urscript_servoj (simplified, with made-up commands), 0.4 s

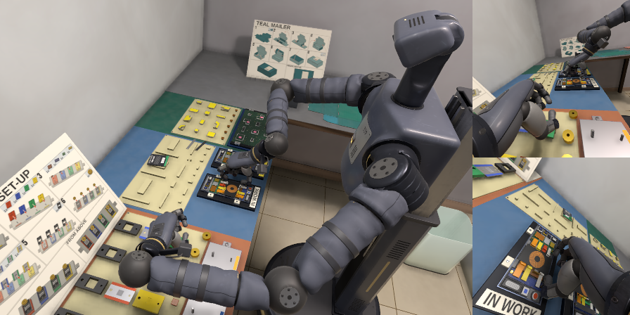R joints 70 16 -95 113 30 -95 99, 457 24 14, 4 0 -100, 100 -2 4, 28, tips 16 17 107, 16 77 107, 6 44 74, -10 40 66, -21 39 59. L joints 42 42 -21 58 113 -100 -56, 521 307 68, -34 -53 -78, -43 82 -38, 5, tips 17 -33 106, 18 -62 108, 6 -43 75, -10 -40 66, -21 -39 59. Torso joints 641. Base. Camera 330 800 790, 13 -75 -65, -96 -25 10
right: servoj([1.2284, 0.2809, -1.6647, 1.9809, 0.5181, -1.6499, 1.7271])
right: rq_move(180)
right: set_thumb([0.016, 0.017, 0.107])
right: set_index([0.016, 0.077, 0.107])
right: set_middle([0.006, 0.044, 0.074])
right: set_ring([-0.010, 0.040, 0.066])
right: set_little([-0.021, 0.039, 0.059])
left: servoj([0.7299, 0.7406, -0.3625, 1.0111, 1.9636, -1.7422, -0.9720])
left: rq_move(242)
left: set_thumb([0.017, -0.033, 0.106])
left: set_index([0.018, -0.062, 0.108])
left: set_middle([0.006, -0.043, 0.075])
left: set_ring([-0.010, -0.040, 0.066])
left: set_little([-0.021, -0.039, 0.059])
set_torso([0.641])
set_base([0.000, 0.000, 0.0000])

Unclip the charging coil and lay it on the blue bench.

right: servoj([1.2186, 0.2801, -1.6723, 1.9712, 0.5057, -1.6400, 1.7280])
right: rq_move(179)
right: set_ring([-0.010, 0.041, 0.065])
right: set_little([-0.020, 0.039, 0.059])
left: servoj([0.7306, 0.7403, -0.3629, 1.0097, 1.9632, -1.7425, -0.9725])
left: set_index([0.018, -0.061, 0.108])
set_base([0.000, 0.000, 0.0001])
